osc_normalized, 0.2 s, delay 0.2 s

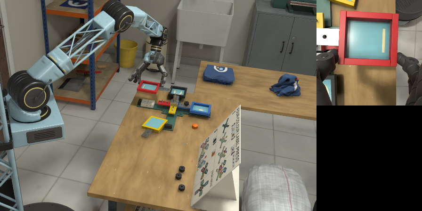R 731 296 133, -27 -35 -90, -79 61 0, 103, tips 0 -67 176, 30 108 170, 0 59 178, -30 94 177. Base. Camera -27 -1409 1117, 37 77 -52, 92 -39 7

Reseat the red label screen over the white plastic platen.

[0.000, 0.000, 0.000, -0.003, 0.003, 0.006, -0.15, 0.000, 0.000, 0.000, 0.000, 0.000, 0.000, 0.000, 0.000, 0.000, 0.000, 0.000, 0.000, 0.000, 0.000, 0.000]
